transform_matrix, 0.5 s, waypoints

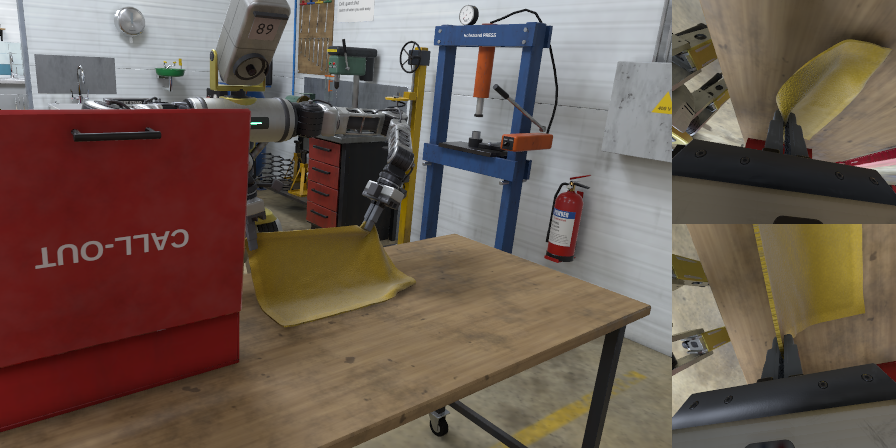R 337 -99 142, 0 18 -98, 100 2 0, 3. L 331 255 142, 1 -50 -87, 100 2 0, 5. Base. Camera 1470 -650 573, -78 55 -28, 56 83 5
right matrix: -0.018 1.000 0.000 0.337 0.984 0.018 0.176 -0.099 0.176 0.003 -0.984 0.142; gripper: 0.003
left matrix: -0.014 1.000 0.010 0.331 0.866 0.017 -0.501 0.255 -0.501 0.002 -0.866 0.142; gripper: 0.005
base: 0.000 0.000 0.000

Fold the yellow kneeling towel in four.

right matrix: -0.015 1.000 -0.001 0.320 0.984 0.015 0.176 -0.100 0.176 0.002 -0.984 0.140; gripper: 0.000
left matrix: -0.017 1.000 0.009 0.314 0.866 0.019 -0.499 0.255 -0.500 0.000 -0.866 0.140; gripper: 0.000
